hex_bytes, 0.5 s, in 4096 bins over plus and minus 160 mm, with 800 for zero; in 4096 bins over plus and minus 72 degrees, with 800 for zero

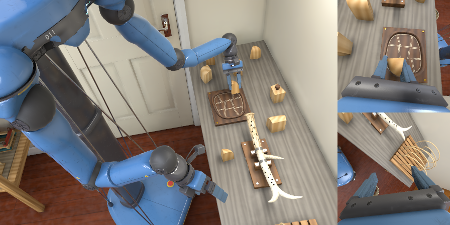R -13 847 347, 50 86 -10, 73 -49 -47, 94. L 157 1040 966, 6 82 -57, -100 7 0, 35. Base. Camera 1130, -13 77 62, 99 17 0

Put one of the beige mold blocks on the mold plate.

80080080080080080000072E7BA9608387FE7D1B1D800800800
